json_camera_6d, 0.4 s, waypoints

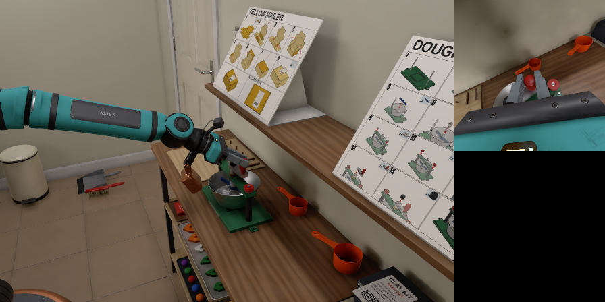R 51 29 1102, 87 39 31, 11 45 -89, 23. Base. Camera 722, -2 -89 -45
{"arm": {"position": [0.051, 0.029, 1.102], "rotation": [0.484, -0.803, -0.347, 0.112, 0.450, -0.886], "gripper": 0.023}, "base": [0.000, 0.000, 0.000]}

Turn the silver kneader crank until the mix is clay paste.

{"arm": {"position": [-0.022, 0.029, 1.107], "rotation": [0.493, -0.802, -0.339, 0.116, 0.446, -0.887], "gripper": 0.017}, "base": [0.000, 0.000, 0.000]}
